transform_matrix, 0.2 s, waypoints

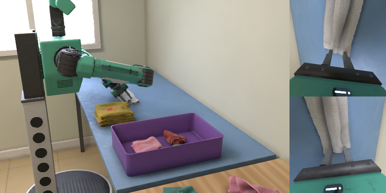R 456 98 32, 58 -1 -81, 81 -1 58, 35. L 444 314 33, 58 1 -82, -82 0 -58, 35. Base. Camera -58 -1732 740, 31 89 -34, 94 -33 -2
right matrix: 0.015 0.815 0.579 0.456 1.000 -0.011 -0.011 0.098 -0.002 0.580 -0.815 0.032; gripper: 0.035
left matrix: 0.001 -0.818 0.575 0.444 -1.000 0.002 0.006 0.314 -0.006 -0.575 -0.818 0.033; gripper: 0.035
base: 0.000 0.000 0.000

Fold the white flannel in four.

right matrix: 0.015 0.814 0.580 0.456 1.000 -0.011 -0.011 0.098 -0.002 0.580 -0.814 0.035
left matrix: 0.001 -0.818 0.575 0.445 -1.000 0.002 0.005 0.314 -0.006 -0.575 -0.818 0.036
